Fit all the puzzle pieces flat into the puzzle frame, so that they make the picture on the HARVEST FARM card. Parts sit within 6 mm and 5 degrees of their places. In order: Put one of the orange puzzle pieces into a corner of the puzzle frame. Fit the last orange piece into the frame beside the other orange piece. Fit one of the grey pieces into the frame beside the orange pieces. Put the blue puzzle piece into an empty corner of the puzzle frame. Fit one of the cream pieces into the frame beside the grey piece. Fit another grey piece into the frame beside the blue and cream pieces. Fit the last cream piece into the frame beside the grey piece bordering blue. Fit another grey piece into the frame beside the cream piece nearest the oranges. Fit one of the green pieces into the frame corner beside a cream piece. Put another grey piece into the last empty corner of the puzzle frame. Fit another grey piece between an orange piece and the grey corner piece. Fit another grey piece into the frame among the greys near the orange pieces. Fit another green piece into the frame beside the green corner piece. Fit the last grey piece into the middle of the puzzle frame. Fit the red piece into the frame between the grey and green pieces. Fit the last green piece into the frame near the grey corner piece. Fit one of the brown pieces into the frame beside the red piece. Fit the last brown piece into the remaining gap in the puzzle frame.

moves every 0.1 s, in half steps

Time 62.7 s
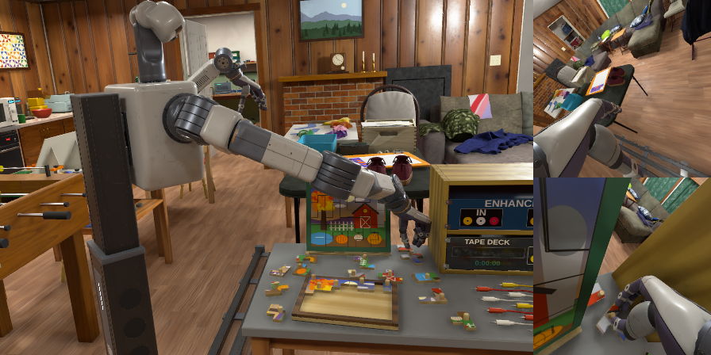C514 R607638566500600500592500540019t515530624i523563625m506564626r490541566l479539560e540561493 L485538682500600500419500442096t515512623i521394624m504394625r487393622l472396602e397535683

R500510500
hold
hold
hold
R500506500
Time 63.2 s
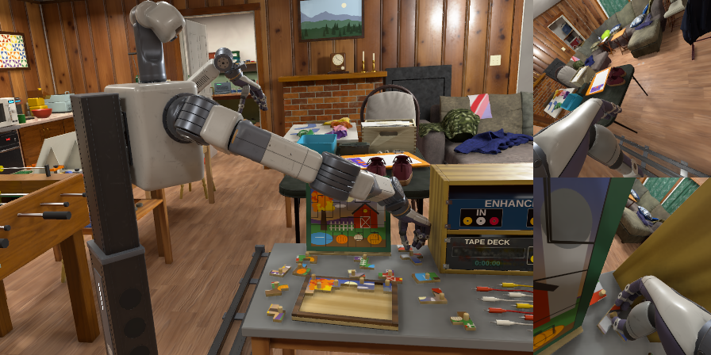C514 R607639566500600500592500540019t515530624i523563625m506564626r490541566l479539560e539561493 L485538682500600500419500442096t515512623i521394624m504394625r487393622l472396602e397535683

R500512500
R500518500
R500520500t500505500i500495500m500495500
R500518500
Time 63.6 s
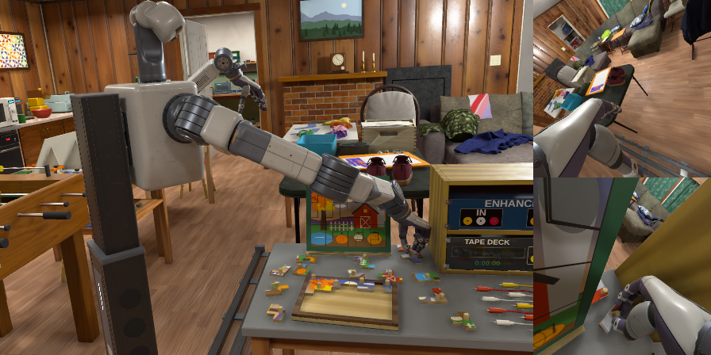C514 R607642566500600500592500540017t515531625i523563626m506563626r490541566l479539560e539563494 L485538682500600500419500442096t515512623i521394624m504394625r487393622l472396602e397535683

R500512500t500505500i500494500m500494500
Rt500505500i500494500m500494500
Rt500505500i500494500m500494500
Rt500505500i500494500m500494500
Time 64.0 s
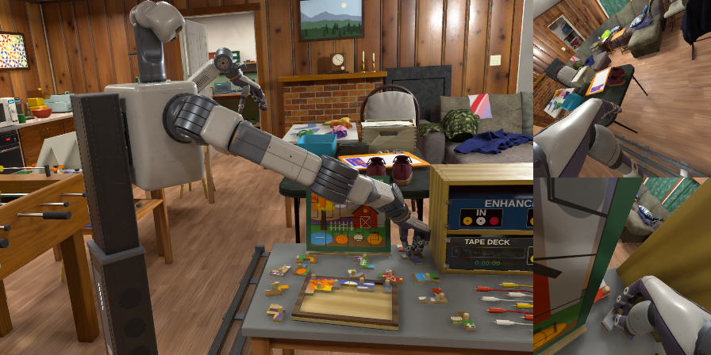C514 R607644566500600500592500540005t515536625i524556626m506556626r490541566l479539560e539564495 L485538682500600500419500442096t515512623i521394624m504394625r487393622l472396602e397535683

Rt500503499i500498499m500498499
R500500500t500508497i499497498m500497497r500500498l500501498
R500496500m500497497r500500497l500500497
R500486500t501510497i499495499m500495498
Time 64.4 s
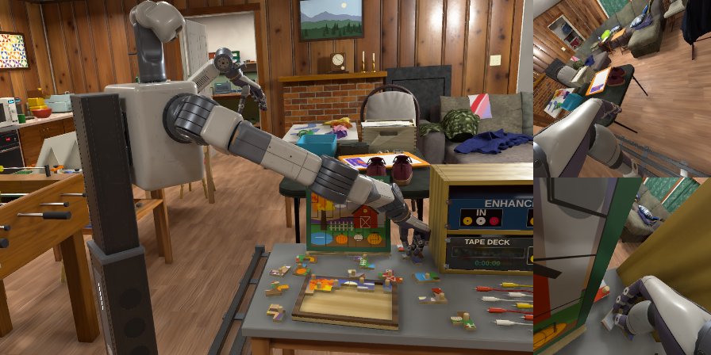C514 R607644566500600500592500540003t515537624i524555626m506555625r490541565l479539558e539564495 L485538682500600500419500442096t515512623i521394624m504394625r487393622l472396602e397535683

R500468500500498500500m500494498r500500497l500500497
R499454498500494500500r499500497
R495452494500486500500
R491462486500478500500i499495498r500500497l501501498e505468465
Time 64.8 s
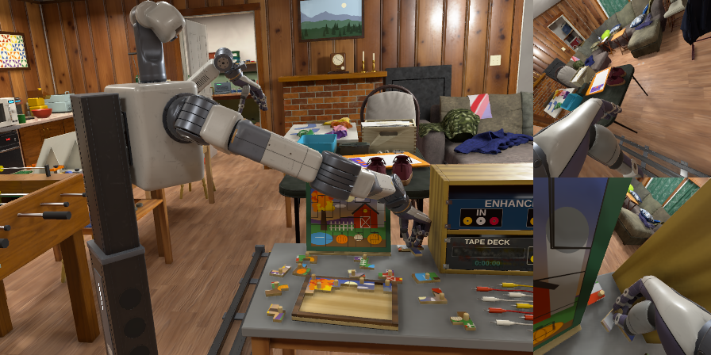C514 R607636566500600500590500544003t516537625i524554626m506555626r490540561l479539555e540560491 L485538682500600500419500442096t515512623i521394624m504394625r487393622l472396602e397535683

R488478479500470500500
R485492473500466500500
R481500471500462503500r500501498l500501498
R481500471500462503500
